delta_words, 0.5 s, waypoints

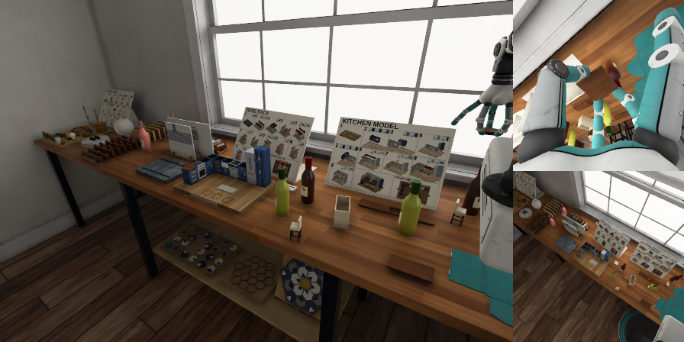R 775 338 903, 2 100 -4, -56 -3 -83, 52, tips 0 -34 147, 102 -33 138, 20 27 147, -20 27 147, -102 -33 138. Base. Camera 614, -3 45 89, 100 6 0

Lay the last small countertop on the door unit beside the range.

R left 84 up 33 near 18 tipaway 1 cw 32 close 15t500505499i500500499m499496499r501498499l500499500 B500500500
